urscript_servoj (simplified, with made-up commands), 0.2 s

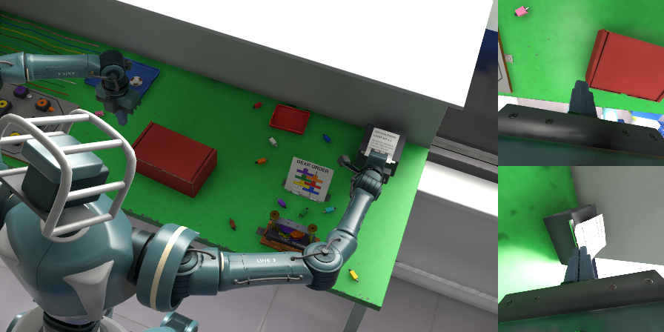R joints 74 66 -87 61 -79 16 78, 657 -559 94, 87 -3 -49, 49 -1 87, 0. L joints 114 31 -111 94 -70 81 -129, 478 132 161, -1 0 -100, -12 -99 0, 0. Torso joints 329. Base. Camera -480 -537 1511, 56 17 -81, 34 -94 3
right: servoj([1.2896, 1.1581, -1.5188, 1.0661, -1.3858, 0.2849, 1.3589])
right: rq_move(255)
left: servoj([1.9859, 0.5453, -1.9314, 1.6438, -1.2185, 1.4206, -2.2528])
left: rq_move(255)
set_torso([0.329])
set_base([0.000, 0.000, 0.0000])

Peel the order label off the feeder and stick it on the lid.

right: servoj([1.3211, 1.1611, -1.5213, 1.0678, -1.4060, 0.3235, 1.3755])
set_base([0.000, 0.000, -0.0001])
